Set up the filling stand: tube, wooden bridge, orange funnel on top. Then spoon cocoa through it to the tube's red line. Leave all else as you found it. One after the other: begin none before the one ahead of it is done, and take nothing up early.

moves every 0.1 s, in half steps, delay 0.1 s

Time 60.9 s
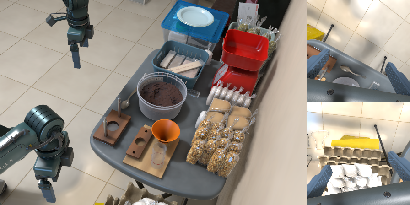C546 R456684356500600500508500600110e403637303 L453677472500600500508500600110e403632526

hold
B501501499
B502504498
B504508496
B507512494
B509515491
B511519489
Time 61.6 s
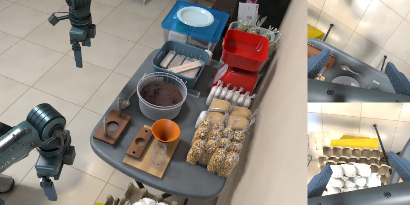C546 R457684357500600500509500600110e404637305 L456677473500600500509500600110e406632528

B513522487
B515526486
B517528484
B519531483
B520533481
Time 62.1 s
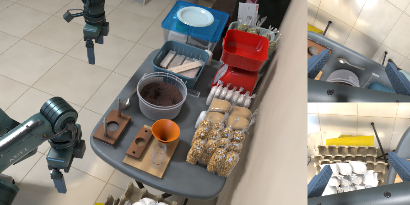C546 R463684363500600500513500599110e407637313 L467677479500600500514500599110e420632535

B521536480
B522537479
B523538478
B524539478
B524540478
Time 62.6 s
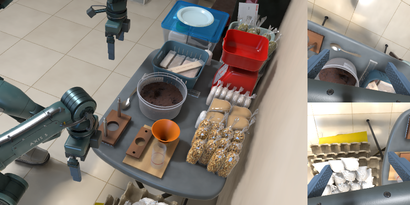C546 R472684371500600500521500598110e412637326 L485677486500600500521500598110e442632546

B524540478
B524539477
B524539478
B523538479
B522537479
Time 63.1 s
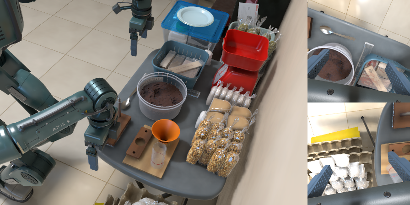C546 R483684380500600500529500596110e420637339 L505677493500600500529500596110e468632557

B520534480
B519532481
B518530483
B517528485
B515525487
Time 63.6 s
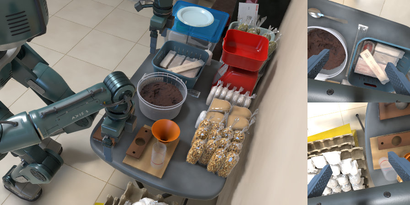C546 R493684386500600500535500594110e427637350 L523677498500600500536500593110e490632564

B512521488
B510517490
B508514492
B506511494
B504507496
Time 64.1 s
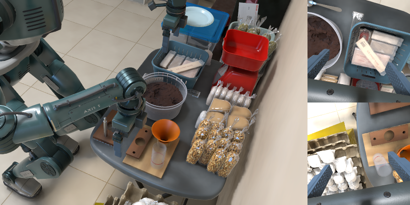C546 R499684390500600500539500592110e432637356 L534677500500600500539500592110e504632567

hold
hold
hold
hold
hold
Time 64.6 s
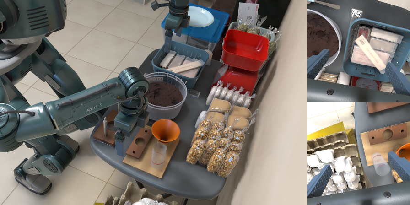C546 R500684390500600500540500592110e433637357 L536677500500600500540500592110e506632568

R503502501500494500500
R506504500500488500495
R511506500500478500500
R515506500500470500492
R518508501500466500500
R518510501500464500495
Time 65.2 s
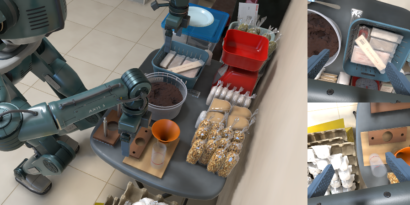C546 R503685390500600500526500597101e434638358 L536677500500600500540500592110e506632568

R518510501500462500500
R518508501500462500496
R518508501500464500500
R518510501500464500496
R518510501500462500500
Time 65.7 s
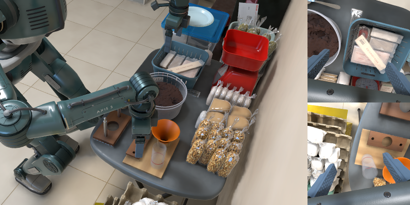C546 R507687391500600501493499600092e438638361 L536677500500600500540500592110e506632568

R518508501500462500495
R520508501499462498500
R520510501499464498496
R518510501500464500500
R518508501500462500495
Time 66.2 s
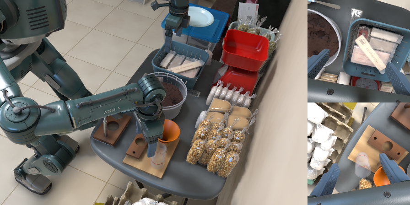C546 R512690391500600500460500592079e442638364 L536677500500600500540500592110e506632568

R518508501500462500500
R518510501500464500496
R518510501500464500500e515492511
R518510501500462500496
R518508501500462500500
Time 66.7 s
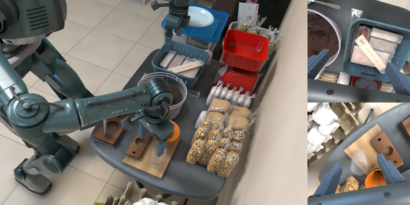C546 R517692391500600500432499573070e445638367 L536677500500600500540500592110e506632568

R518510501500464500496
R518508501499466498500
R516508502499468498500
R512506502500476500500
R509504501500484500500
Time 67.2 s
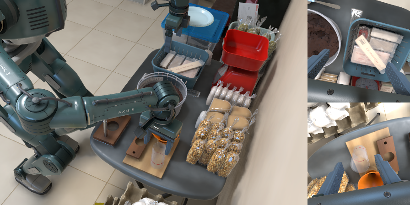C546 R521695392500600500412500548062e449638370 L536677500500600500540500592110e506632568

hold
hold
hold
R503510507
R505522517500500500497
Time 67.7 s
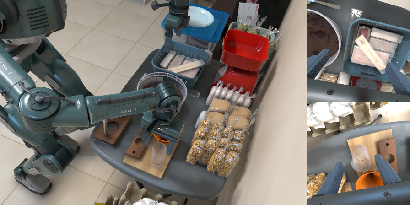C546 R522695392500600500409500541062e450638371 L536677500500600500540500592110e506632568

R504542520
R504554516498500501497
R501556508
R502546504500500500497
R500534500
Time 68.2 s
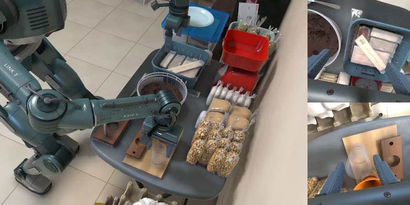C546 R523707396500600499409500541053e452643375 L536677501500600500540500592110e506632568

R500524500
R500512500
hold
R500500500
R500500500500500500497
hold
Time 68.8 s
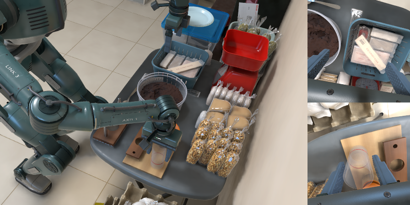C546 R524711396500600500409500541053e451645376 L536677500500600500540500592110e506632568

R500500500500500500497
hold
R500500500500500500497
hold
R500500500500500500497
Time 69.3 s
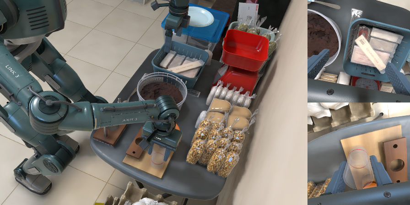C546 R524711396500600500409500541044e451645376 L536677500500600500540500592110e506632568

hold
R500500500500500500497
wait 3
R500484500
R497468503
R485456521e492478482
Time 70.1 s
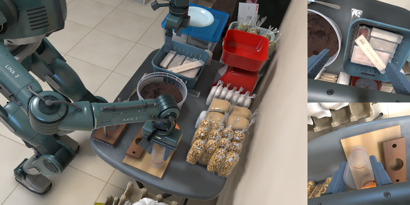C546 R523709396500600500409500541043e451645376 L536677500500600500540500592110e506632568

R467456542
R452472561
R442490574
R436500580
R435502579
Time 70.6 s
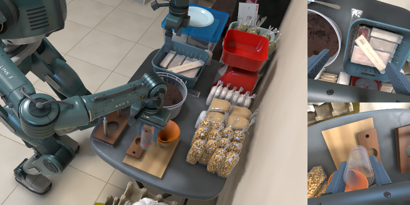C546 R512702410500600499409500541043e448643371 L536677500500600500540500592110e506632568

R435504572e492510497
R437504563e492508497
R443504550e492510497
R445508540e490514496
R444510532e486514493
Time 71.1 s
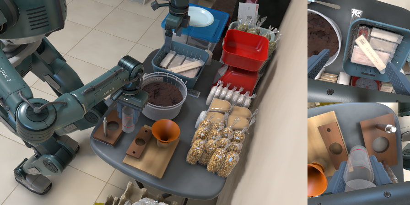C546 R496703426500600499409500541043e446646370 L536677501500600500540500592110e506632568

R446510527e486512493
R455508521e489510494
R467506516e494504496
R482504509e495506498
Re497502499
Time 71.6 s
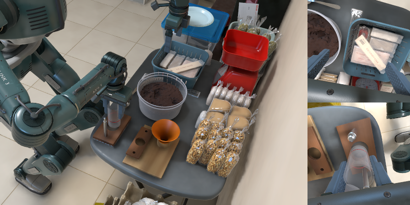C546 R484705431500600499409500541043e443648369 L536677500500600500540500592110e506632568

R500500500
hold
hold
R498502496
R498506494
R496508495
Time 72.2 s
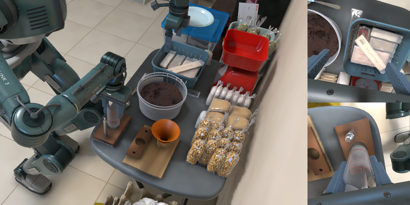C546 R484705431500600500409500541043e443649369 L536677501500600500540500592110e506632568

R498510496
R499510498
R500512500
R500512500
R500512500
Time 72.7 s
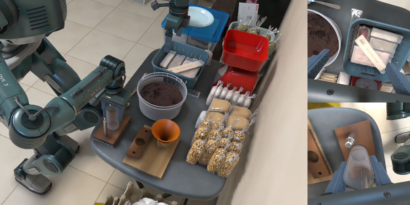C546 R484708430500600500409500541043e442650368 L536677500500600500540500592110e506632568

R500510500
R500510500
R500508500
R500508500
R500506500
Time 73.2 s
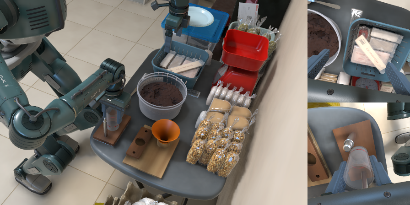C546 R484711430499600500409500541043e441651369 L536677500500600500540500592110e506632568

R500506500
R500506500
R500500500
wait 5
R500500500500500500519
hold
